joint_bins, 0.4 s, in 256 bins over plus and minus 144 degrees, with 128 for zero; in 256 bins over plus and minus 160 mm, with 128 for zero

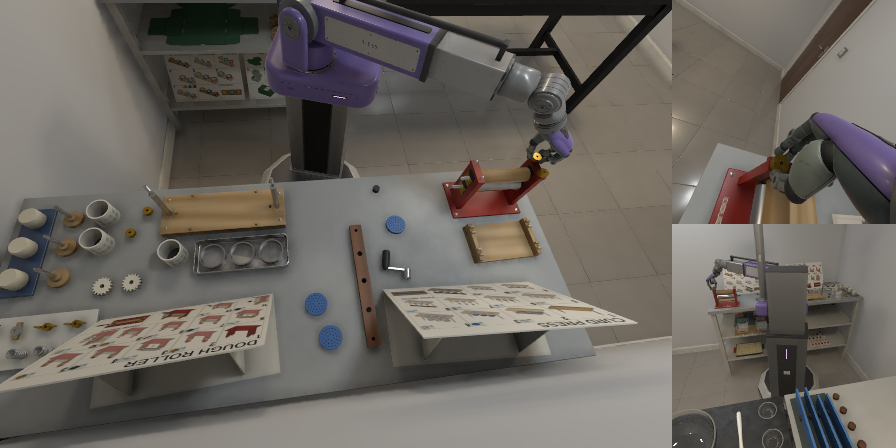R joints -69 94 141 12 -60 -20, 263 689 1036, -1 -2 -100, 6 100 -2, 17, tips 15 30 121, 23 63 122, 6 62 122, -8 30 73, -17 31 64. Torso joints 696. Base. Camera 903 176 1705, -44 -1 -90, -16 98 7

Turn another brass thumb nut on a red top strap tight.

121 128 143 96 118 186 4 129 134 124 127 125 127 128 125 126 128 127 125 128 127 126 128 128 128 128
